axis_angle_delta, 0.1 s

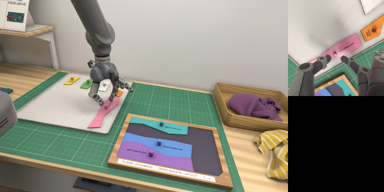R 436 -262 61, 4 -4 -100, 76 -64 5, 29, tips 0 -27 175, 30 119 162, 0 25 178, -30 124 157. Camera -227 -450 485, 86 3 -50, 8 -99 8

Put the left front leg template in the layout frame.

position: 0.0 0.0 -1.5; rotation: -0.41 -0.53 0.75 0.1; gripper: 2.6; thumb: 0.0 0.3 0.0; index: 0.0 0.6 -0.5; middle: 0.0 -0.3 0.0; ring: 0.0 0.0 0.0
